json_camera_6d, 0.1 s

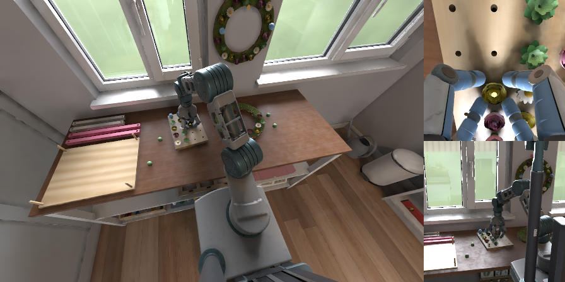R -137 -107 887, 0 57 82, -90 -36 24, 41, tips 0 -31 157, 29 0 157, 0 29 157, -28 0 157. Base. Camera 1490, 0 -57 -82
{"arm": {"position": [-0.137, -0.107, 0.887], "rotation": [-0.434, 0.741, -0.513, -0.901, -0.359, 0.243], "gripper": 0.041, "thumb": [0.000, -0.031, 0.157], "index": [0.029, 0.000, 0.157], "middle": [0.000, 0.029, 0.157], "ring": [-0.028, 0.000, 0.157]}, "base": [0.000, 0.000, 0.000]}

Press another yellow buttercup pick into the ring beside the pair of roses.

{"arm": {"position": [-0.137, -0.107, 0.887], "rotation": [-0.434, 0.741, -0.513, -0.901, -0.359, 0.243], "gripper": 0.035, "thumb": [0.000, -0.028, 0.157], "index": [0.025, 0.000, 0.157], "middle": [0.000, 0.025, 0.157], "ring": [-0.022, 0.000, 0.157]}, "base": [0.000, 0.000, 0.000]}
